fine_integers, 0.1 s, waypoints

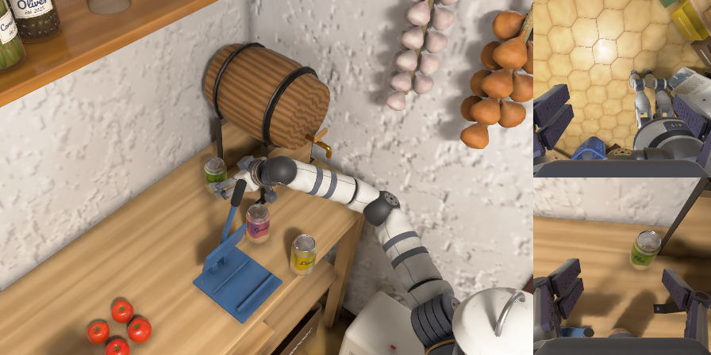R 469 -669 189, 53 -56 -64, -68 -73 7, 100. L 344 220 288, 0 0 -100, 0 -100 0, 120. Camera 462 246 1137, -7 -69 -72, -100 8 2
46911,-66882,18891,23893,-9051,10735,9996,34381,22027,28818,31410,12,34,12000

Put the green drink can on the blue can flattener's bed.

49373,-73821,17660,22121,-10048,12029,9996,34390,22043,28805,31413,12,9,12000
